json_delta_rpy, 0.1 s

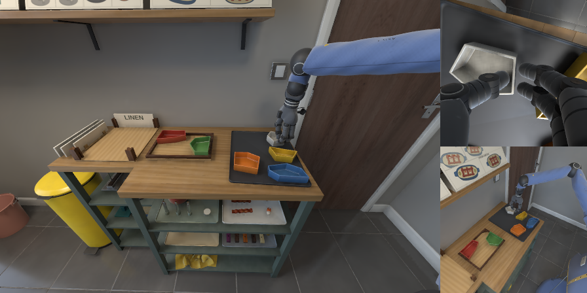R 772 -452 57, 11 0 -99, -99 4 -11, 11, tips 0 -17 177, 15 16 178, -15 16 178. Base. Head -11 34. Camera 142 -23 479, 81 -15 -56, -19 -98 0

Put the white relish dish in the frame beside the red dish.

{"arm": {"position": {"x": 0.3, "y": -0.1, "z": -5.5}, "grip": 0.01, "thumb": {"thumb_x": 0.0, "thumb_y": 1.5, "thumb_z": 0.0}, "index": {"index_x": 0.0, "index_y": -1.5, "index_z": 0.0}, "middle": {"middle_x": 0.0, "middle_y": -1.4, "middle_z": 0.0}}}
